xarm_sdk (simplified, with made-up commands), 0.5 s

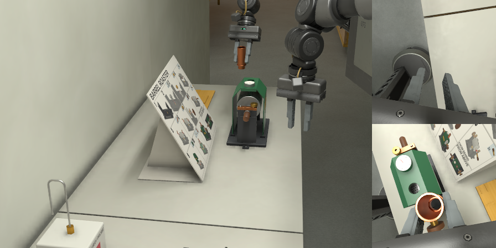R 464 -320 255, 20 41 -89, 90 -44 -1, 29. L 434 294 248, 0 0 -100, 80 -61 0, 31. Base. Camera 817 1482 754, -7 -92 -38, -100 9 -3
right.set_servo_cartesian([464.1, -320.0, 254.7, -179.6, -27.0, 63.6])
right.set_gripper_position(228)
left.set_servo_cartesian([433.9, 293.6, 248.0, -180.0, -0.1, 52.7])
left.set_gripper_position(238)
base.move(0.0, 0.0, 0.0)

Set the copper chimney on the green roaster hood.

right.set_servo_cartesian([439.8, -263.8, 234.3, -180.1, -30.0, 73.5])
right.set_gripper_position(182)
left.set_servo_cartesian([434.0, 293.6, 248.1, -180.0, -0.1, 52.7])
base.move(-0.1, 0.0, 0.0)
